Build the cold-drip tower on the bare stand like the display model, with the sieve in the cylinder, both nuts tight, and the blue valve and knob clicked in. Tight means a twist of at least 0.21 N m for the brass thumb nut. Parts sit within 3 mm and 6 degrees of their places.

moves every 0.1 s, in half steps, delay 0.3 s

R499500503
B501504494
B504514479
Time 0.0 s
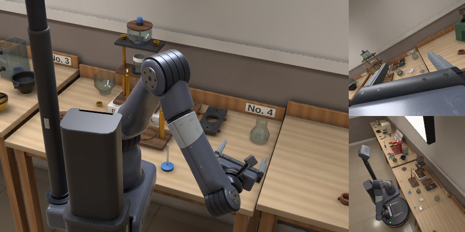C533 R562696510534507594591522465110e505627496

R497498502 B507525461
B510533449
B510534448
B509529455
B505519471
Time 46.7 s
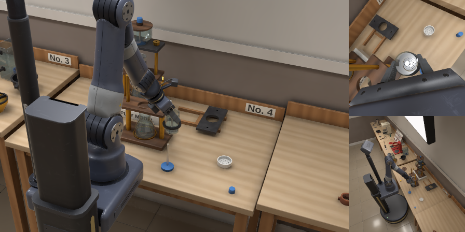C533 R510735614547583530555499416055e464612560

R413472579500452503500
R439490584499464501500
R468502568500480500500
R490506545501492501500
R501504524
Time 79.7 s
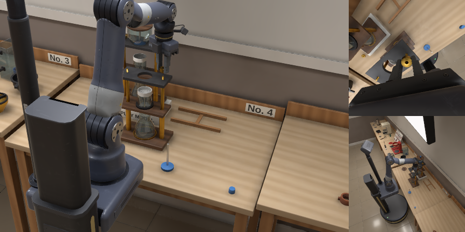C533 R502702637500600500572500430027e467614566

R500504500500560500500
R500502500500586500500
R500502500500602500500
R500502500500608500500
R501502499500606500500
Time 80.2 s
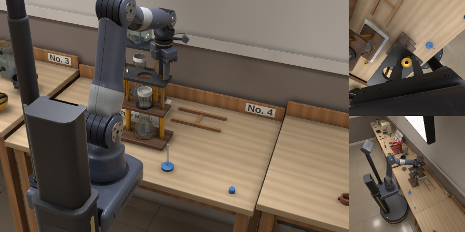C533 R502708637500600500555500416027e468615568

R501502499500608500500
R501502499499608501500
R501502499499608501500
R501502499500608500500
R501502499500608500500
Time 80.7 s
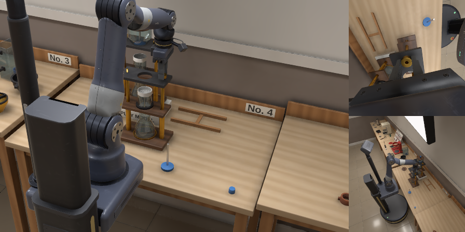C533 R502708638500600500462500407027e468615568

R501502499499610501500
R501502499499608501500
R501502499499608501500
R501502499499608501500
R500502497500610500500
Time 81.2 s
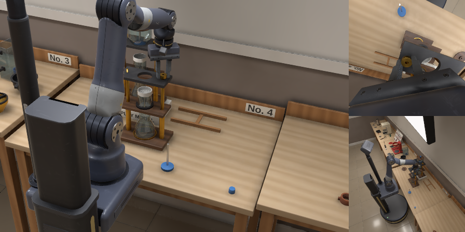C533 R502708638500600500402500482027e468615568

R500502497500608500500
R500502497499608501500
R500502497499608501500
R499502499500608500500
R499502499500608500500
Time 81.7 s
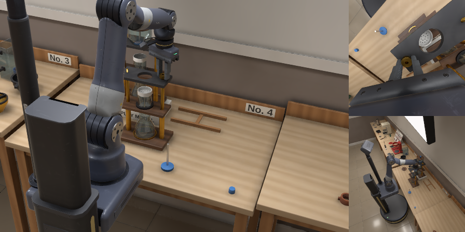C533 R502708638500600500432501573027e468615568

R499502499501608501500
R499502499501610501500
R500502500500610500500
R500502500500608500500
R500502500500608500500
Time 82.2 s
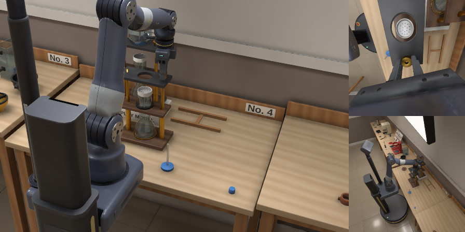C533 R502708638500600500524500597027e468615568

R500502500500608500500
R500502500500606500500
R500502500500594500500
R500502500500578500500
R500502500500546500500
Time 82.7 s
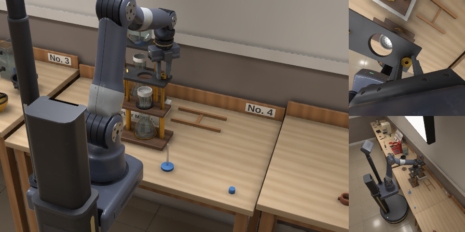C533 R502708637500600500595500532027e468615568

R501502501500518500500
hold
hold
R501502501501468501510
R501502501501434501508
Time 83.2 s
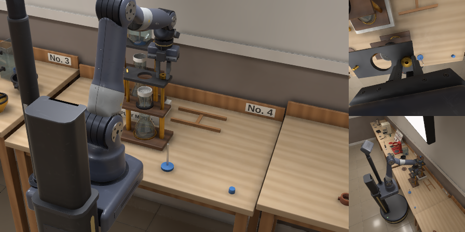C533 R502708637500600500597500476027e468615568

R501502499500410500500
R500498497500398500500
R499498499500392500500
R500498500500392500500
R501500499500390500500
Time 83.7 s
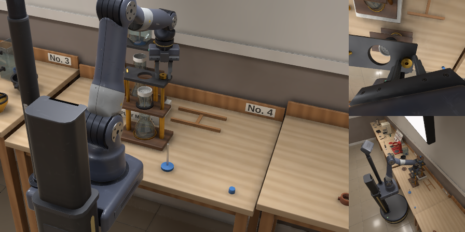C533 R502708638500600500599500517035e468615568

R500500497501390501500
R500498497501390501500
R501498499501392499500
R500500500501392499500
R500500500500392500500
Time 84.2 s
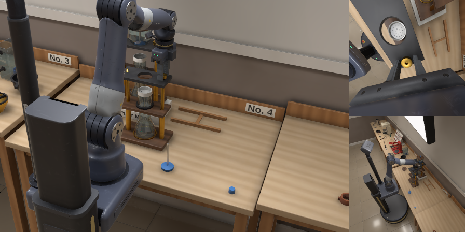C533 R502708638500600499537501593035e468615569

R500498500500392500500
R501498499500390500500
R500498497500390500500
R500500497500392500500
R499500499500392500500
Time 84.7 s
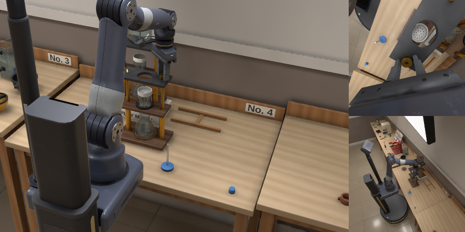C533 R502708638500600500441500581035e468615569

R500500500500392500500
R500498500500390500500
R500498497500390500500
R500498497501392501500
R501500499501392501500
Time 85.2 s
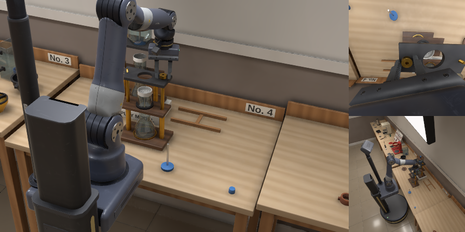C533 R502708638500600499400500493035e468615569

R500500500500390500500
R499500499501390499500
R500498497501392499500
R501498499500390500500
R500498500500390500500
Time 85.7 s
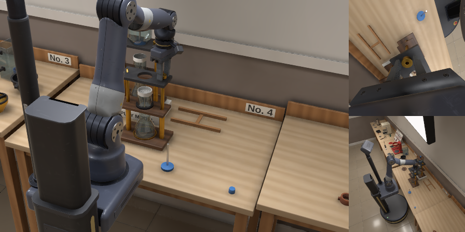C533 R502708638500600499454499411035e468615569

R500500500500394500500
R500500497500404500500
R500500497501428501465
R500498497501486501500
R501498499500546500500
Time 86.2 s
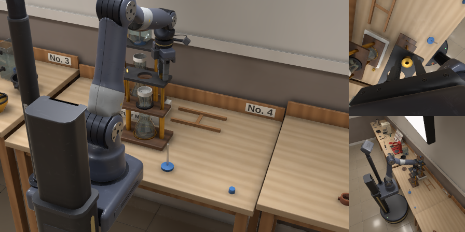C533 R502708638500600499551499414035e468615568

R500498500500584500500
R501498499500602500500
R501498499499608499500
R501498499499608499500
R501498499500610500500
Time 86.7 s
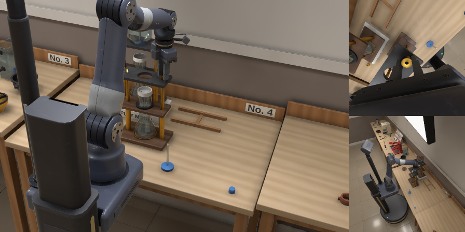C533 R502708638500600500548500412027e468615568

R501498499500610500500
R501498499499610501500
R501498499499610501500
R501498499499610501500
R501498499499608501500
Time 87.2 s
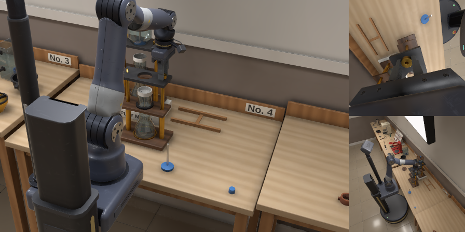C533 R502708638500600500451500413027e468615568

R501498499499608501500
R501498499499610501500
R500498497499610501500
R500498497499608501500
R500498497499608501500
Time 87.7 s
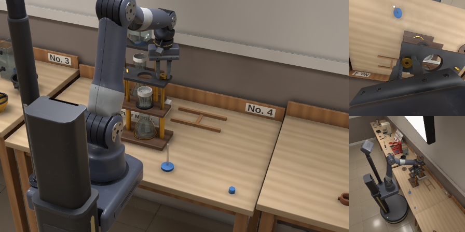C533 R502708638500600500400500496027e468615568

R500498497500610500500
R500498497500610500500
R500498497500608500500
R500498497500608500500
R500500497500608500500
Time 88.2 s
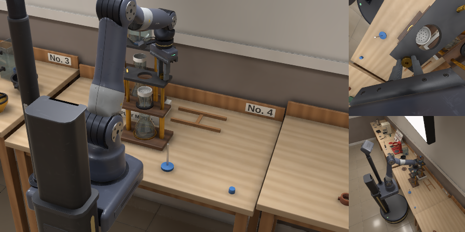C533 R502708638500600500445501583027e468615568

R500500497500610500500
R500500497500610500500
R499500499500608500500
R499500499500610500500
R499500499500610500500
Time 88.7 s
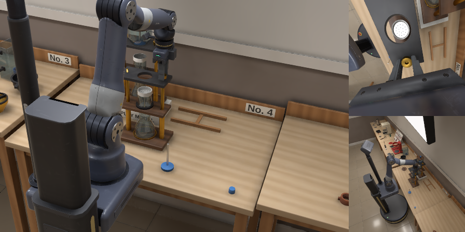C533 R502708638500600500542500591027e468615568

R500500500500608500500
R500500500500596500500
R500500500500578500500
R500500500500546500500
R500500500500516500500
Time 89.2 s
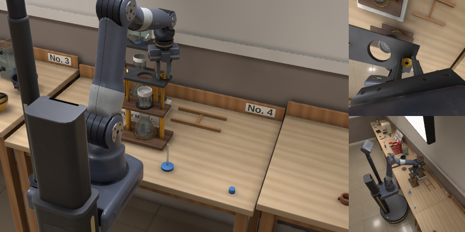C533 R502708638500600500599500513027e468615568

hold
hold
R500500500500468500510
R500500500500434500508
R501498499500412500500
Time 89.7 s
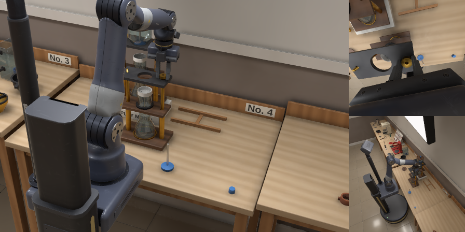C533 R502708638500600500597500476027e468615568

R500498497500400500500
R500498497501392501500
R500500497500390500500
R501500499500392500500
R500500500500390500500
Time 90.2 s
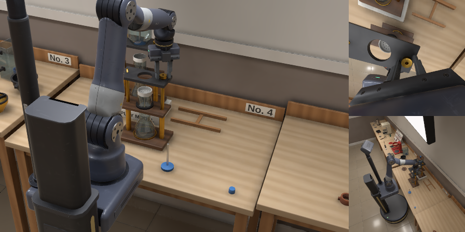C533 R502708638500600500594500535035e468615568

R500498500500390500500
R501498499500390500500
R501500499500390500500
R500500497500392500500
R499500499500392500500
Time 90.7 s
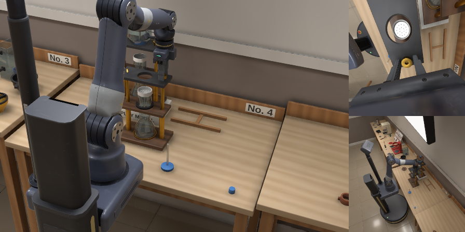C533 R502708638500600500519500598035e468615569

R500498500501392501500
R500500500501392501500
R500500497500390500500
R500500497500390500500
R501498499500390500500
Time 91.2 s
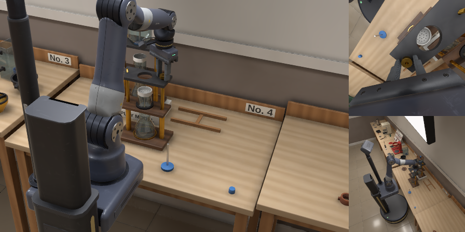C533 R502708638500600500426500568035e468615569

R501498499501390499500
R499500499501392499500
R499500499500390500500
R500498500500392500500
R501498499500392500500
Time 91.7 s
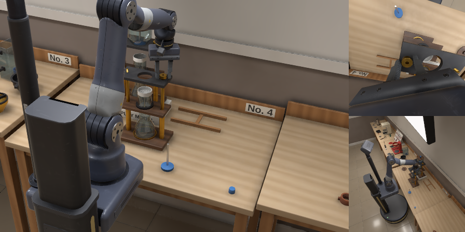C533 R502708638500600500404500473035e468615569

R500500497500390500500
R500500497500390500500
R500500500501392501500
R500498500501390501500
R500498497501394499500
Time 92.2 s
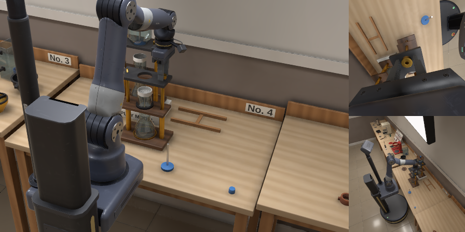C533 R502708638500600499473499404035e468615569

R500498497501404499500
R501500499500426500465
R500500500500486500500
R500500500500546500500
R499500499500584500500
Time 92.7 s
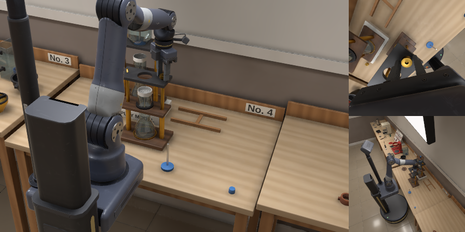C533 R502708638500600500565500424035e468615568

R499500499500602500500
R499500499500610500500
R500500500500610500500
R500500500500608500500
R501500499500610500500
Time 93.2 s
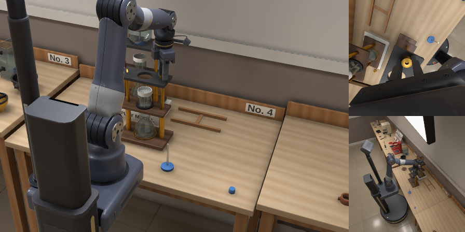C533 R502708638500600500530500404027e468615568

R501500499500610500500
R501500499499610501500
R500500500499608501500
R501500499500610500500
R501500499500610500500
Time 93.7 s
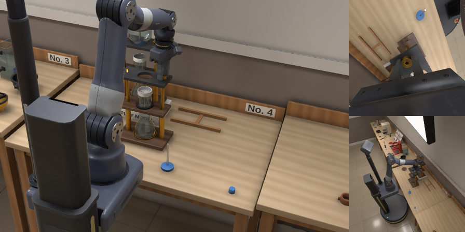C533 R502708638500600500434500425027e468615568

R501500499499608501500
R501500499499608501500
R500500497500610500500
R500500497500610500500
R500500497500608500500
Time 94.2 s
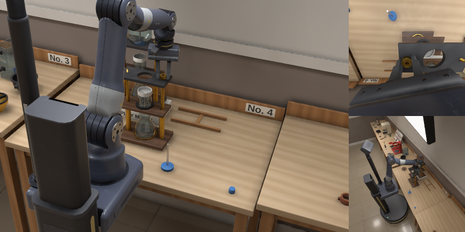C533 R502708638500600500401500516027e468615569

R500500497500610500500
R500500497500610500500
R500500497500610500500
R500500497500608500500
R500500497500608500500
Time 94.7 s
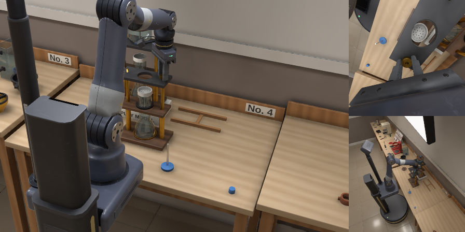C533 R502708638500600500462500593027e468615568

R500500497499610501500
R500500497499610501500
R500500497500610500500
R500500497499608501500
R500500497499606501500
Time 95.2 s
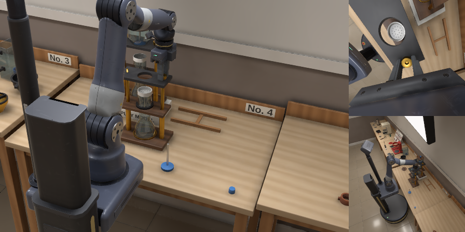C533 R502709638500600500559500581027e468615568

R500500497500596500500
R500500497500578500500
R500500497499546501500
hold
hold
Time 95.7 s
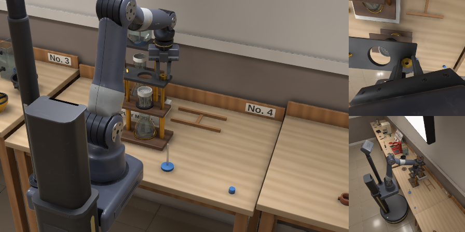C533 R502709638500600500600500496027e468615568

R499500499500500500500
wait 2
R500500497500470500510
R500500497500436500508
R500500500501412501500
R500498500501402501500
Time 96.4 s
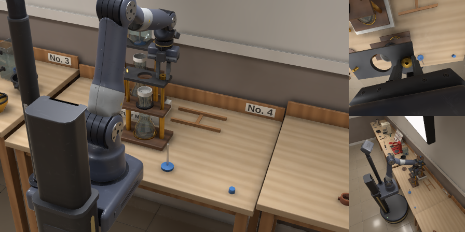C533 R502709638500600500597500476027e468615569

R501498499500396500500
R501498499500394500500
R500500500500394500500
R501500499500394500500
R500500497501392501500
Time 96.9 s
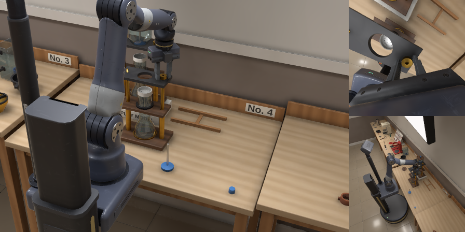C533 R502709638500600500586500552035e468615569

R500498497501394501500
R500498500501396499500
R500500500501394499500
R500500500500394500500
R501498499500394500500
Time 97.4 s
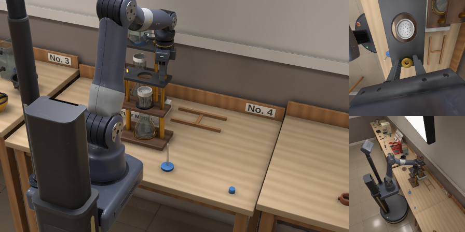C533 R502709638499600500504500600035e468615569

R501498499500394500500
R500500497500398500500
R499500499500408500500
R499500499500428500465
R500500500500484500500
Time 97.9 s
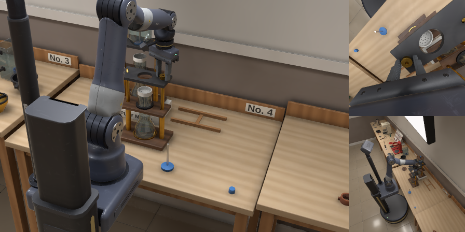C533 R502709638500600500419500558035e468615569

R501500499500542500500
R500500500500578500500
R500500500500596500500
R500500500500602500500
R500500500500602500500
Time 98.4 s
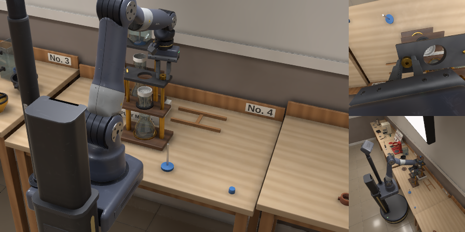C533 R502709638500600499404500527026e468615569

R499500499500600500500
R499500499500602500500
R500500500500600500500
R500500500500602500500
R500500500500602500500
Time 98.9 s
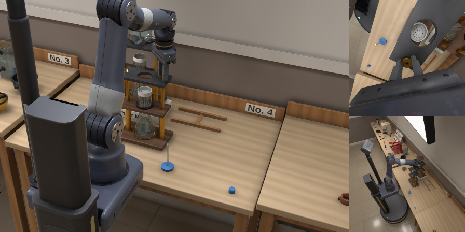C533 R502709638500600500464500593026e468615569

R500500500500602500500
R500500500500602500500
R500500500500602500500
R501500499500592500500
R501500499500574500500
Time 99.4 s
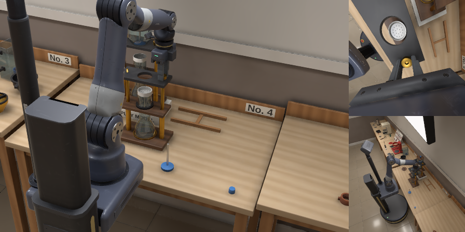C533 R502709638500600500553500585027e468615569

R500500497500544500500
R500500500500518500500
hold
hold
R500500500501504501513
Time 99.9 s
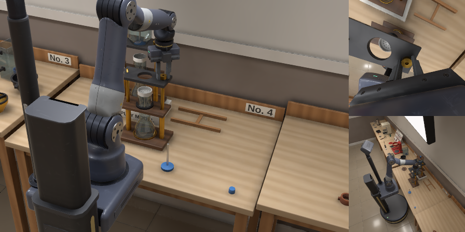C533 R502709638500600500595500531027e468615569

hold
R500500497500502500500
hold
hold
hold
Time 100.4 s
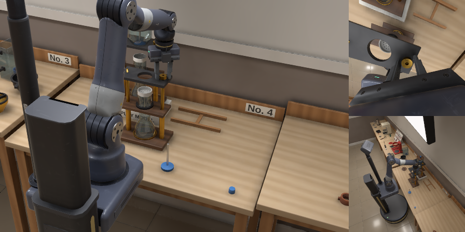C533 R502709638500600500596500528039e468615569

R501484499
R497468500
R481452509500494500500
R460442524500484500500
R429450539500462500500
R405468548500442500512
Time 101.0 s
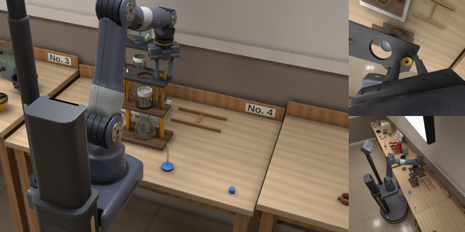C533 R502706638500600500596500528039e467614568

R399492550500422500500
R402512551501408501500
R409528549501402501500
R416536548501400501500
R421546550500398500500
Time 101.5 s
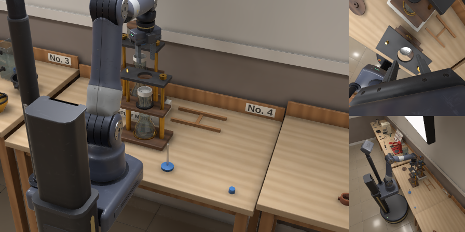C533 R482696648501600500576500565051e462614569

R425552551500400500500
R429560553500400503500
R432566556501400501500
R437572556501400501500
R439578557501400501500
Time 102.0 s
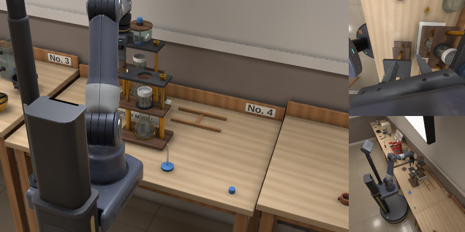C533 R459707662501600499493501600051e457619583

R446584559501400501500
R449590559501400501500
R456592561501400501500
R458596561503402500500
R464598561503410500500
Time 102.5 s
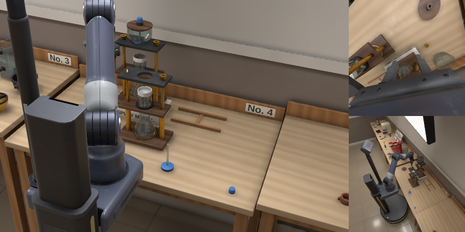C533 R442727678500600499415501553051e450632603

R470598558501424501500
R477594554501448501500
R483588549503468500500
R490566536501486499500
R496544523500496500500
